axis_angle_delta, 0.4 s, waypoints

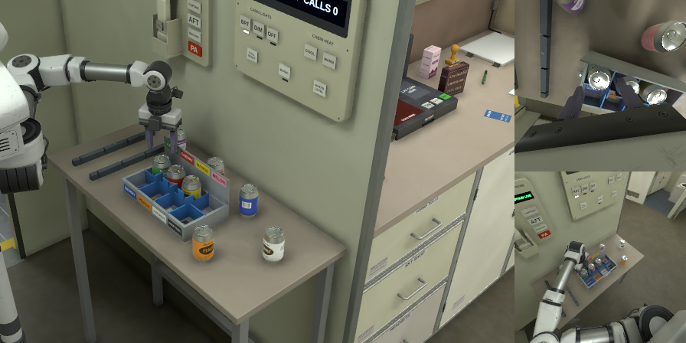R 666 96 136, 2 1 -100, 62 -78 0, 61. Base. Camera -73 -1359 1152, 49 67 -56, 82 -57 4

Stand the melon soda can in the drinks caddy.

position: 4.9 -3.4 4.0; rotation: 0.12 -0.20 -0.97 14.2; gripper: 7.2
base: 0.0 0.0 0.0
